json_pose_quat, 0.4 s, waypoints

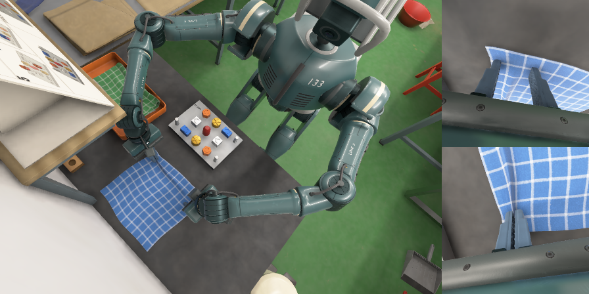R 537 -213 16, 4 34 -94, 99 -10 1, 2. L 563 -17 16, -3 -34 -94, 100 -10 1, 44. Base. Camera 668 26 800, -37 -10 -92, -60 78 16
{"right": {"position": [0.537, -0.213, 0.016], "rotation": [0.115, -0.731, -0.659, -0.133], "gripper": 0.002}, "left": {"position": [0.563, -0.017, 0.016], "rotation": [0.121, 0.730, 0.661, -0.128], "gripper": 0.044}, "base": [0.000, 0.000, 0.000]}

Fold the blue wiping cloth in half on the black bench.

{"right": {"position": [0.537, -0.214, 0.013], "rotation": [0.115, -0.732, -0.659, -0.130], "gripper": 0.004}, "left": {"position": [0.566, -0.017, 0.013], "rotation": [0.120, 0.730, 0.661, -0.127], "gripper": 0.039}}
